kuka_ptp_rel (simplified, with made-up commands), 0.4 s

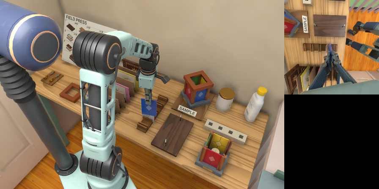R joints -40 12 -6 118 1 50 80, 355 228 1037, 0 0 -100, -72 -70 0, 3. Torso joints 394. Base. Camera -24 -373 1846, 34 59 -73, 85 -53 -3

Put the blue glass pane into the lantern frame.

PTP_REL {A1 10.25, A2 -4.47, A3 -2.98, A4 -2.55, A5 0.10, A6 6.79, A7 -31.64}
GRIP(0.0)
